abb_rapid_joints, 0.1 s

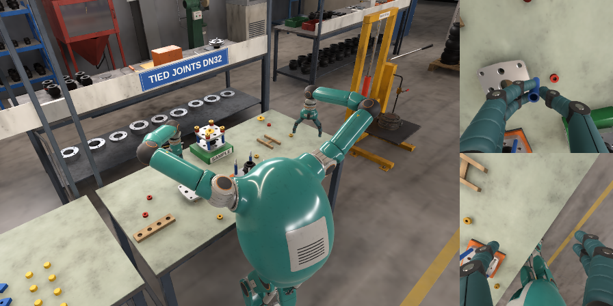R joints 29 124 -3 111 123 -86 155, 367 -412 222, 0 0 -100, -66 -75 1, 121, tips 0 -70 145, 12 68 146, -12 68 147. L joints 126 74 -107 93 -67 77 35, 527 280 141, 1 -1 -100, 100 -6 1, 5, tips 0 11 145, 12 -9 146, -12 -13 146. Torso joints 441. Base. Camera -786 547 1111, 76 -32 -57, -42 -90 -5
T_ROB_R: MoveAbsJ [29.0,123.7,-2.9,110.6,123.3,-86.3,155.2], vmax, fine, tool0;
T_ROB_R: g_MoveTo 120.8;
T_ROB_R: Set_thumb [0.0,-69.8,145.1];
T_ROB_R: Set_index [11.5,68.5,146.4];
T_ROB_R: Set_middle [-11.5,67.9,146.5];
T_ROB_L: MoveAbsJ [125.8,73.7,-107.0,93.0,-67.4,76.8,35.1], vmax, fine, tool0;
T_ROB_L: g_MoveTo 4.9;
T_ROB_L: Set_thumb [0.0,11.4,144.8];
T_ROB_L: Set_index [11.5,-8.7,146.3];
T_ROB_L: Set_middle [-11.5,-12.6,146.2];
Set_torso [440.8];
Set_base [0.0,0.0,0.0];

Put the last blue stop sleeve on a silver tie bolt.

T_ROB_R: MoveAbsJ [29.4,123.7,-3.1,110.6,123.3,-86.4,155.2], vmax, fine, tool0;
T_ROB_R: g_MoveTo 120.4;
T_ROB_R: Set_thumb [0.0,-69.4,145.2];
T_ROB_R: Set_index [11.5,67.7,146.6];
T_ROB_R: Set_middle [-11.5,67.6,146.6];
T_ROB_L: MoveAbsJ [129.6,70.1,-106.4,98.5,-65.5,76.7,39.7], vmax, fine, tool0;
T_ROB_L: g_MoveTo 0.0;
T_ROB_L: Set_thumb [0.0,1.4,140.8];
T_ROB_L: Set_index [11.5,-0.7,143.3];
T_ROB_L: Set_middle [-11.5,-2.6,142.2];
Set_base [-0.1,0.0,0.0];
